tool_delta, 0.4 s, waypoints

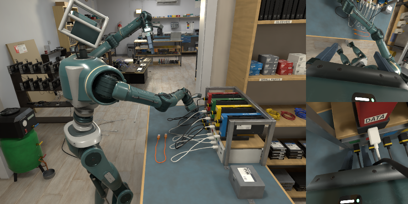R 305 631 1226, 59 80 -2, -2 -1 -100, 27. L -11 185 1270, 16 90 -41, -9 -40 -91, 110. Base. Camera 1514, -1 39 92, 100 3 0

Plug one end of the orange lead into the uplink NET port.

R454501354516499481496 L500500500 B500500500
